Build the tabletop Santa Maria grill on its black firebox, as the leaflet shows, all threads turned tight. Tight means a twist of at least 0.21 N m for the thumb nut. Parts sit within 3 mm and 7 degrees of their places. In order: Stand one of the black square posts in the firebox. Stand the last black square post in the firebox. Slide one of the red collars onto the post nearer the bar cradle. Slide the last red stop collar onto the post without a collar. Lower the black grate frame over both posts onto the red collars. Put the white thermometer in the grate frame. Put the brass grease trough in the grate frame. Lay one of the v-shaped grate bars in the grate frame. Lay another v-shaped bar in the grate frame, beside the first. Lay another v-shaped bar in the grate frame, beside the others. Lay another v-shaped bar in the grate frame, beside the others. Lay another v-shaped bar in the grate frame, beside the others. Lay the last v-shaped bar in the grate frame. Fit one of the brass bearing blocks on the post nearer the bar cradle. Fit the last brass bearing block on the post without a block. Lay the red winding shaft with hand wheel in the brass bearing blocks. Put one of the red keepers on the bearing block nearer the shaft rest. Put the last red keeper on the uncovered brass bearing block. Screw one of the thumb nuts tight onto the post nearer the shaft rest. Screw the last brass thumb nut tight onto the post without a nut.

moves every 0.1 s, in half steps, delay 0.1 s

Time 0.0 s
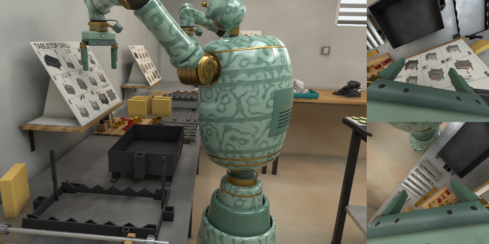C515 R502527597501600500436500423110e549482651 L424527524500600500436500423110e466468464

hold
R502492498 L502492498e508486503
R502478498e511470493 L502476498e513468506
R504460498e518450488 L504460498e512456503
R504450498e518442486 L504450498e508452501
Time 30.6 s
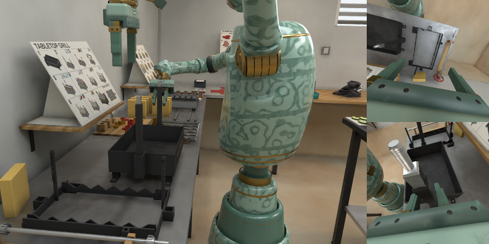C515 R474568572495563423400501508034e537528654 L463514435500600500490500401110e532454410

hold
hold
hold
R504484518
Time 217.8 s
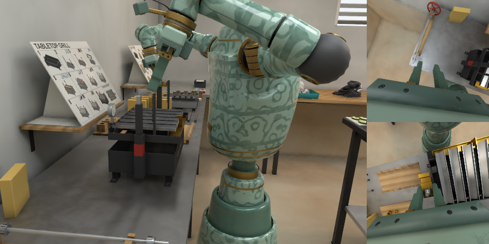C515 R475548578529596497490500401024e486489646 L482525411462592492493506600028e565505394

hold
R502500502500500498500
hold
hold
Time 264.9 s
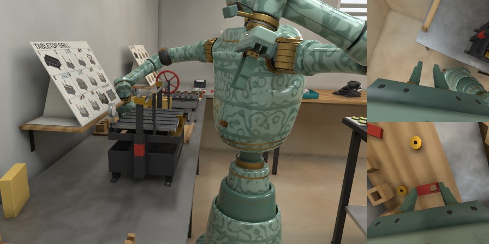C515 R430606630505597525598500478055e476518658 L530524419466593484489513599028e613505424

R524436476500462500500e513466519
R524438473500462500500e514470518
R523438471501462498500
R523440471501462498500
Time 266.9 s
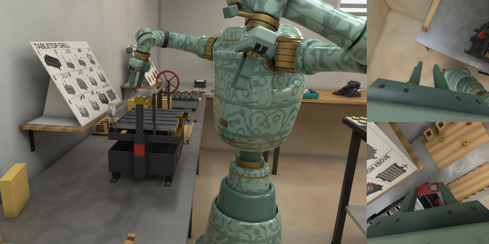C515 R446551585476597510536499593055e471496649 L530524419466593484489513599028e613505424

R502466435497462501500
R504468435499462502500
R505470434500462500500
R505472434500462500500
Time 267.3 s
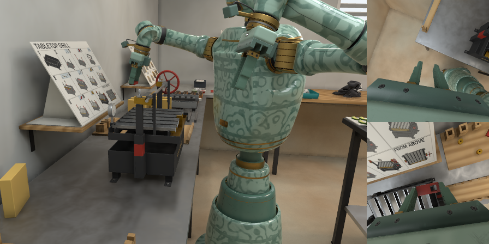C515 R446544571474597503509500600055e467491639 L530524419466593484489513599028e613505424

R505476434500462500500
R506476432497462501500
R508478431498462499500
R511480430500462500500
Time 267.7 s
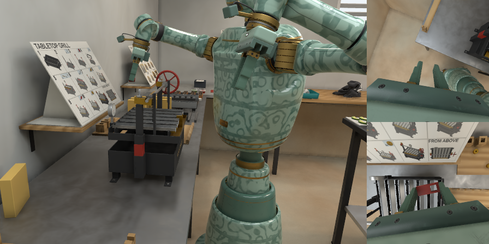C515 R447539556475597495481500598055e464488629 L530524419466593484489513599028e613505424

R511480430499462502500
R513480429499462502500
R515482430500462500500
R518484429498462499500
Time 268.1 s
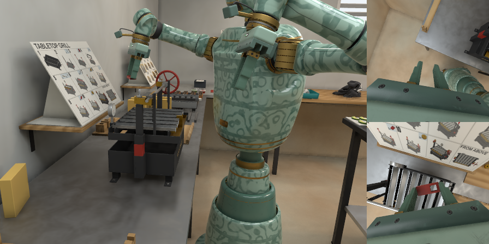C515 R449535541477597489454499589055e462486617 L530524419466593484489513599028e613505424

R518486429498462499500
R519488432500462500500
R522490431499462502500
R524492430497462501500
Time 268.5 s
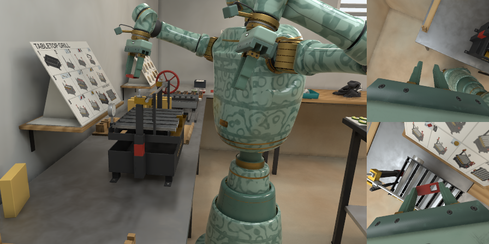C515 R453533526482597483431500573055e462485605 L530524419466593484489513599028e613505424

R526494430498462499500
R527496433500462500500
R529498434499462502500
R531500433499462502500
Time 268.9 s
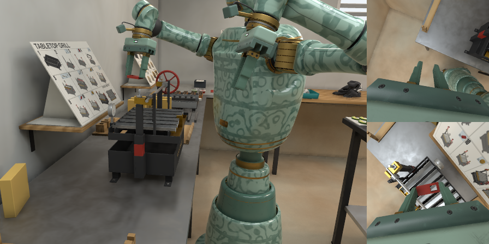C515 R458532511487597478414500551055e463485593 L530524419466593484489513599028e613505424

R533502434498462499500
R535502435498462499500
R536504437500462500500
R530504446499468502500
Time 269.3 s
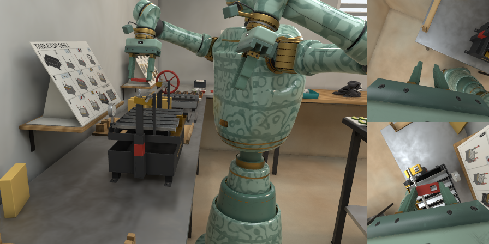C515 R465533497494597475403500525055e466486580 L530524419466593484489513599028e613505424

R524504458497474501500
R515502478498486499500
R505500494
R500498500500500500500
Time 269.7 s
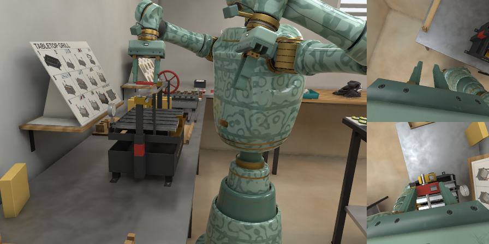C515 R469534489498597474400500509055e468487575 L530524419466593484489513599028e613505424

hold
hold
R498506481
R495516464501500503500
R497528470
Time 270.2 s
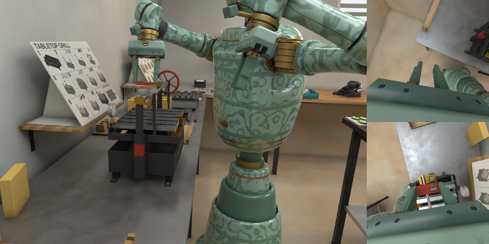C515 R469535487498597475400500509055e470488571 L530524419466593484489513599028e613505424

R499534488
R500528500
R498518504
R500514500
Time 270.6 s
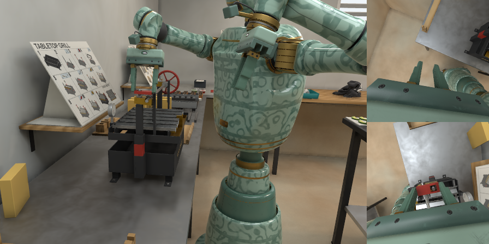C515 R468541484497597475400499509055e470491570 L530524419466593484489513599028e613505424

R501512498
hold
hold
R501500503
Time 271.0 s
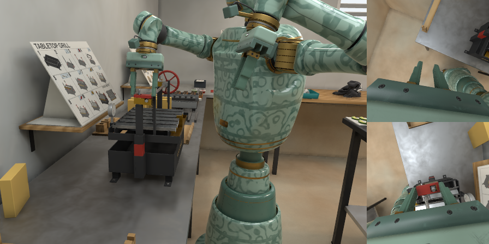C515 R468543484497597475400499509055e470492570 L530524419466593484489513599028e613505424

hold
hold
R500500500500500500510
hold
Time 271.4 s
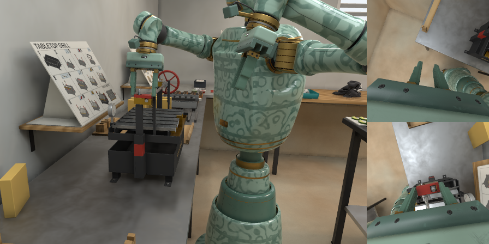C515 R468543484497597475400499509055e470492570 L530524419466593484489513599028e613505424

R502498501
hold
hold
hold
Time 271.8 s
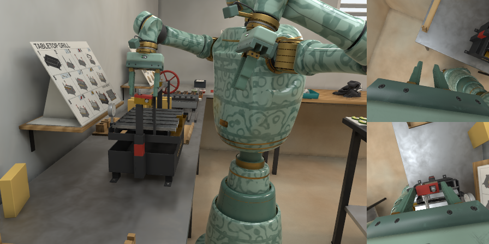C515 R468543484497597475400499509065e470492570 L530524419466593484489513599028e613505424

R500472500
R499448506
R493440534503496499500
R482452567505490498500
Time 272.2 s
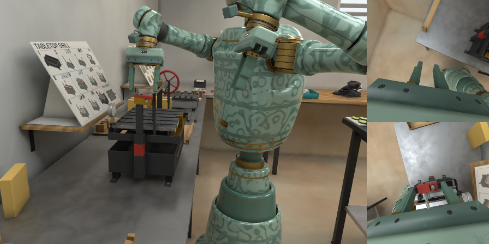C515 R468536485497597475400499509065e470487572 L530524419466593484489513599028e613505424

R472466593507488499500
R466480606509486500473
R467490613509486500500
R470498612512486499500
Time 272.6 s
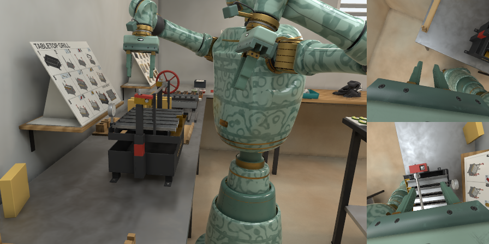C515 R462530504499598479400499500038e464483590 L530524419466593485490513599028e613505424

R470504612512486499500
R469510613511484501500
R469516613511484501500
R471520614511486501500
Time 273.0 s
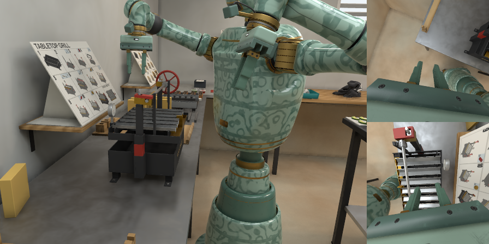C515 R456531528501599486401499489038e462482609 L530524419466593485489513599028e613505424

R472526611511486501500
R472530611513486501500
R473534609513486501500
R474538607510486502500
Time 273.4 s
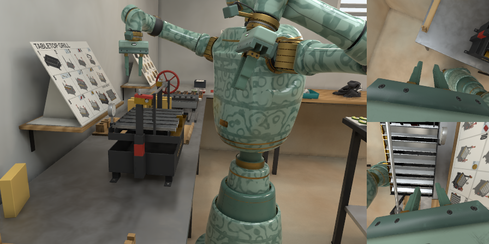C515 R450536551501600493402499479038e464484627 L530524419466593485489513599028e613505424

R474542607510486502500
R474546607510486502500
R475548605510486502500
R475550605512486503500
